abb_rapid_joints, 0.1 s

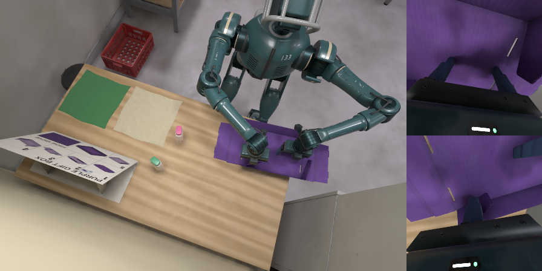R joints 98 -1 -97 58 -73 81 -128, 524 79 861, -2 18 -98, -10 98 18, 0. L joints 113 51 -116 109 -79 78 -120, 438 234 835, 1 0 -100, -11 99 0, 89. Torso joints 250. Base. Camera 867 -98 1883, -34 -6 -94, -32 94 5
T_ROB_R: MoveAbsJ [98.3,-1.0,-96.5,58.2,-73.0,80.7,-128.0], vmax, fine, tool0;
T_ROB_R: g_MoveTo 0.0;
T_ROB_L: MoveAbsJ [113.1,51.1,-116.1,108.9,-79.2,78.0,-120.2], vmax, fine, tool0;
T_ROB_L: g_MoveTo 88.6;
Set_torso [250.0];
Set_base [0.0,0.0,0.0];

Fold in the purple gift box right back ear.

T_ROB_R: MoveAbsJ [98.7,-0.7,-96.4,58.7,-72.8,81.0,-127.8], vmax, fine, tool0;
T_ROB_L: MoveAbsJ [112.3,50.9,-116.7,108.9,-80.0,77.3,-120.0], vmax, fine, tool0;
T_ROB_L: g_MoveTo 88.9;
Set_base [0.1,0.0,0.0];
